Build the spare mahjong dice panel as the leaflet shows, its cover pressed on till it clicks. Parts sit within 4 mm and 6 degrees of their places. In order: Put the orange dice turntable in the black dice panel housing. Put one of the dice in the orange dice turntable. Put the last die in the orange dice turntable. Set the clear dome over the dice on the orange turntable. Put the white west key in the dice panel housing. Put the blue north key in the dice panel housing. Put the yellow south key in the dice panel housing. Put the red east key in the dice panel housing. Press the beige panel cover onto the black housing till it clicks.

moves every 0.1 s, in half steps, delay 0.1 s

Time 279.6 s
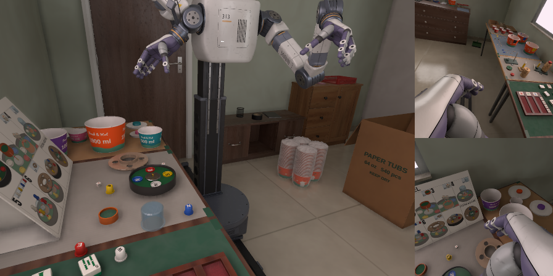C522 R454522450488580441407513535096t515488623i521606624m504606625r487607622l472604602e424430475 L580504428437567461443495582096t515512623i521394624m504394625r487393622l472396602e614530524

hold
Rm500498500
Ri498500500m500481499r500489501l500498501
Ri496500500m500456485r500458494l502476507
Ri495500500m502445462r502437467l506446496
Rm502460456r503450448l507439468
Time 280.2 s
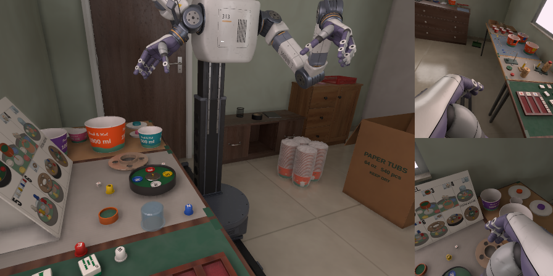C522 R454522450488580441407513535085t515488623i518605624m504572617r487576620l473589608e424430475 L580504428437567461443495582096t515512623i521394624m504394625r487393622l472396602e614530524

Ri498500500l505462455
Rl501489465
Rm500499494l500500486
Rm500500495r500501495l501500495
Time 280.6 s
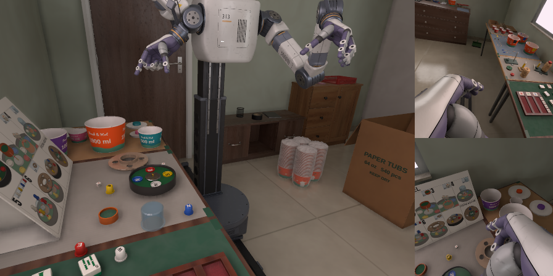C522 R454522450488580441407513535071t515488623i515605624m506543579r490540571l478538564e424430475 L580504428437567461443495582096t515512623i521394624m504394625r487393622l472396602e614530524

Rl501501497 B504500497
Rl500501497 B515500489
Rr500500499l500501499 B529500478
B544501467
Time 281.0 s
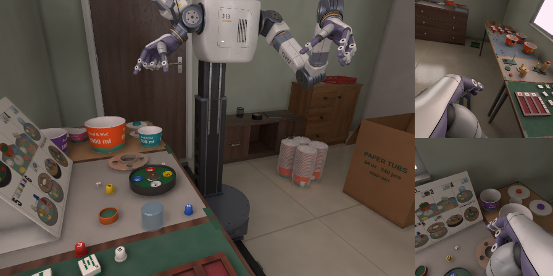C522 R453522450488579440408513536072t515488623i515605624m506544574r490541567l479539560e424430474 L579504426437567462444495583096t515512623i521394624m504394625r487393622l472396602e614530521

B554502459
B561503453
B562505452
B561508453
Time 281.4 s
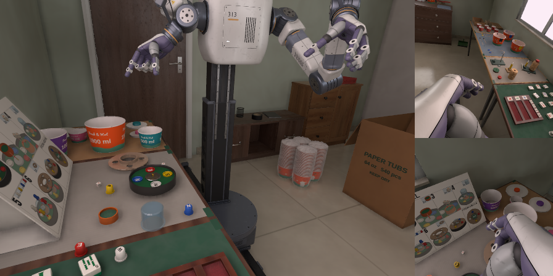C522 R448522435480580443413513548072t515488623i515606624m506544574r490540566l479539560e422430466 L571505396432567471456494589096t515512623i521394624m504394625r487393622l472396602e616530492

B554509458
B544508466
B530507476
B515504487
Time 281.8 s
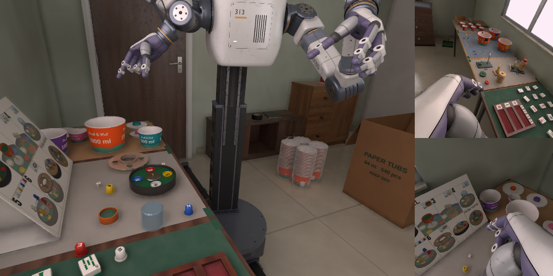C522 R445522424474580446419513558072t515488623i515606624m506544574r490540566l479539560e422430458 L562505371429567479466494594096t515512623i521394624m504394625r487393622l472396602e618530459

hold
hold
hold
hold
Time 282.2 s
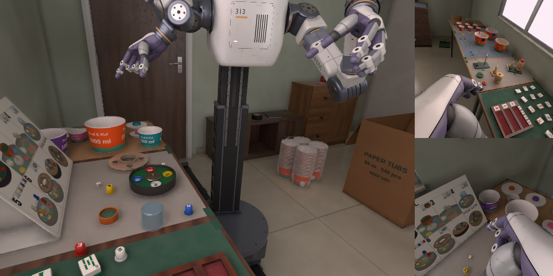C522 R444522425473580446420513559072t515488623i515606624m506544574r490540566l479539560e422430457 L560504370429567479467495594096t515512623i521394624m504394625r487393622l472396602e618530454

hold
hold
hold
hold
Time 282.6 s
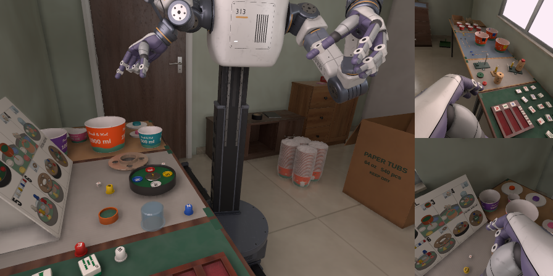C522 R444522424473580446420513559072t515488623i515606624m506544574r490540566l479539560e422430457 L561505369429567479467494594096t515512623i521394624m504394625r487393622l472396602e618530454

hold
R500500498
R499500494496504499500
R496500493491508496500
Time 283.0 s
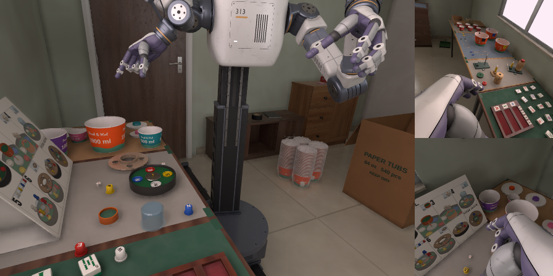C522 R444522424473579446420513559072t515488623i515606624m506544574r490540566l479539560e422430457 L560504370429567479467495594096t515512623i521394624m504394625r487393622l472396602e618530454

R494498491486510495500
R491498488480514495500
R488498484476518494500e480518511
R485498481473522492500e475522515
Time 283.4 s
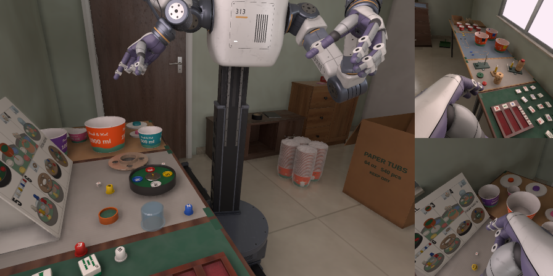C522 R443522422470574439426523564072t515488623i515606624m506544574r490540566l479539560e421431458 L560504370429567479467495594096t515512623i521394624m504394625r487393622l472396602e618530454

R483498480468526489500e473524517
R480498478464528488500e473524517
R478496479460532487500e472530519
R474496480457536486500e469534524
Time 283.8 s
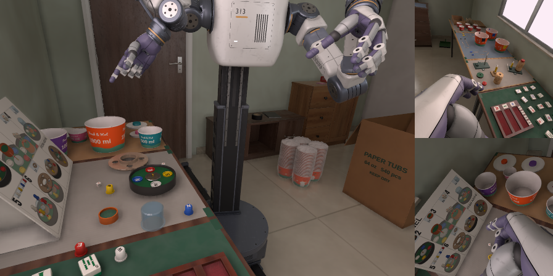C522 R438521417463560430441544568072t515488623i515606624m506544574r490540566l479539560e415436461 L560504370429567479467495594096t515512623i521394624m504394625r487393622l472396602e618530454

R470498479455540484500e467538527
R468500479452544481500
R466502480448548480500
R463506483445552479500
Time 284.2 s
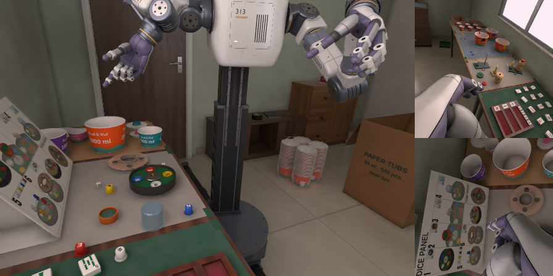C522 R431519413447541426469571563072t515488623i515606624m506544574r490540566l479539560e409444467 L560504370429567479467495594096t515512623i521394624m504394625r487393622l472396602e618530454

R462508487443554479500
R460512489443556477500
R461516491440558474500
R461522493439562472500
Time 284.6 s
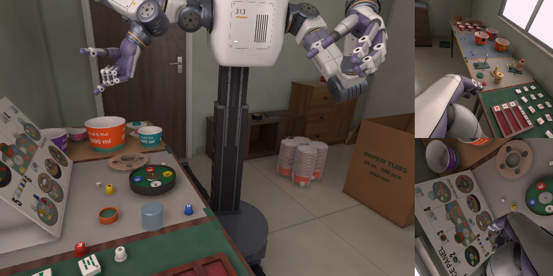C522 R422521410424523439502594533072t515488623i515606624m506544574r490540566l479539560e403455473 L560504370429567479467495594096t515512623i521394624m504394625r487393622l472396602e618530454

R464526495439564472500e484568527
R466532496437566472500e486568526
R470538497437566470500
R473544500436568468500e492582535
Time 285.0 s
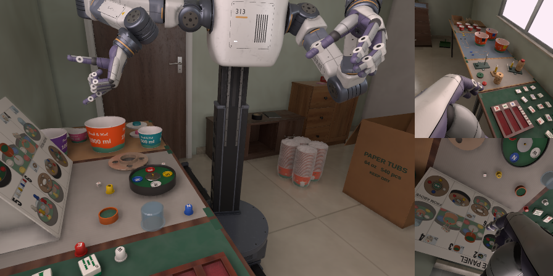C522 R414527410406520471525595482072t515488623i515606624m506544574r490540566l479539560e398470480 L560504370429567479467495594096t515512623i521394624m504394625r487393622l472396602e618530454

R477548500436570467500e498586532
R483552498436570468500e503588528
R489556497436570468500e510588524
R495558495436570468500e516586523
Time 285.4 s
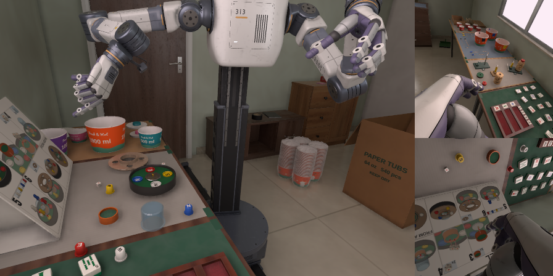C522 R409538412407537507522568430072t515488623i515606624m506544574r490540566l479539560e398488486 L560504370429567479467495594096t515512623i521394624m504394625r487393622l472396602e618530454

R500560494438568468500e522586521
R506562490438568468500e526586520
R509564487438568468500e531584517
R515562486441566469500e536580514
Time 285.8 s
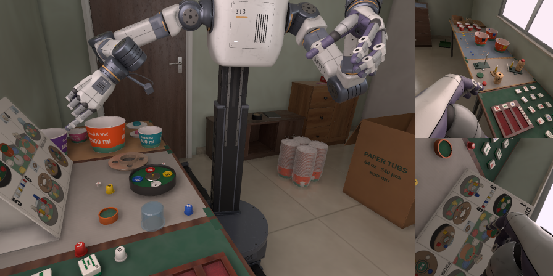C522 R410551411428564526490528405072t515488623i515606624m506544574r490540566l479539560e402506490 L560504370429567479467495594096t515512623i521394624m504394625r487393622l472396602e618530454

R519560485441564471500e540578513
R523558484444562473500e546576509
R527554483444560475500e549572506
R530550480446558474500e550568504
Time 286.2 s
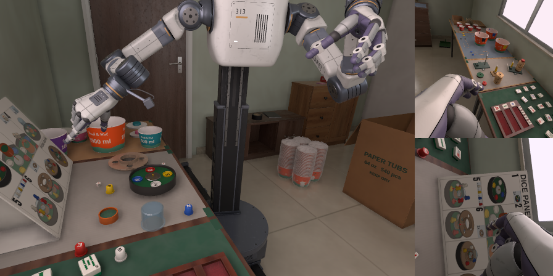C522 R415564408455586522450496414072t515488623i515606624m506544574r490540566l479539560e411523492 L560504370429567479467495594096t515512623i521394624m504394625r487393622l472396602e618530454

R532548480449556476500e554564503
R534544481451554477500e556558500
R537540483451552477500e558554500
R537534483454548481500e555550499
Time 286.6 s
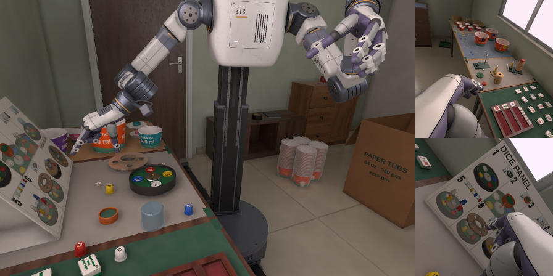C522 R423575403476597502418481446072t515488623i515606624m506544574r490540566l479539560e422536493 L560504370429567479467495594096t515512623i521394624m504394625r487393622l472396602e618530454

R539530482456546482500e555544497
R539526482459544483500e554540495
R537524484463540483500e554536495
R538520486465536484500e550532496
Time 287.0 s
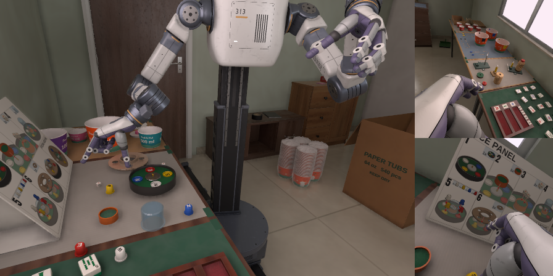C522 R431581398485596478404480481072t515488623i515606624m506544574r490540566l479539560e433545492 L560504370429567479467495594096t515512623i521394624m504394625r487393622l472396602e618530454

R536516489468534485500e549526496
R534514489470530489500e545524497
R531510490473526490500e540520496
R529508491475524490500e536516497
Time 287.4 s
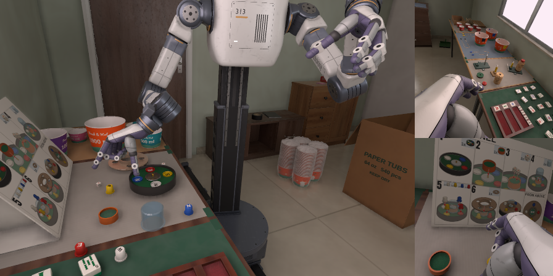C522 R439584395486590459401488508072t515488623i515606624m506544574r490540566l479539560e444551491 L560504370429567479467495594096t515512623i521394624m504394625r487393622l472396602e618530454

R527506493479522491500e534512496
R523504494482518492500e530512497
R519504495484514496500e524510498
R516502496489510497500e518508498
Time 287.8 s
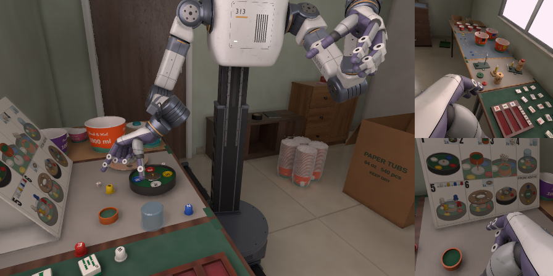C522 R444585393485584448403497524072t515488623i515606624m506544574r490540566l479539560e451554490 L560504370429567479467495594096t515512623i521394624m504394625r487393622l472396602e618530454

R512502497491508496500e514504499
R506502499495506497500
hold
R502500500
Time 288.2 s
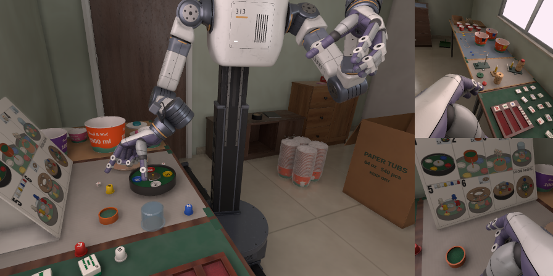C522 R446585392483582445404500529072t515488623i515606624m506544574r490540566l479539560e454555490 L560504370429567479467495594096t515512623i521394624m504394625r487393622l472396602e618530454

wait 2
R498502499t500501500i500499500
R494510491t500512501i500489501
R489520482t500512501i500488501
R486526477498500500500t500515501i500485501
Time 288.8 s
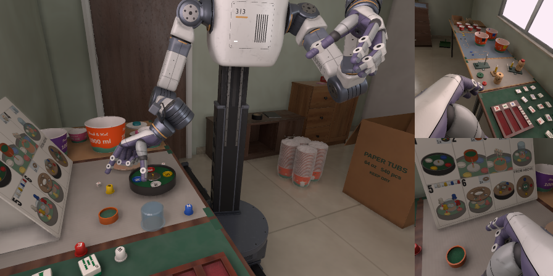C522 R446586391483582445404500529066t515491624i515601625m506544574r490540566l479539560e454555489 L560504370429567479467495594096t515512623i521394624m504394625r487393622l472396602e618530454

R485528473t500503501i500496501
R485530473t500507501i500492501m500500499r500500498l500500498
R484532471t500504500i500496500m501500500r500499500l500500499
R484534471t500501499i500498499r499500500
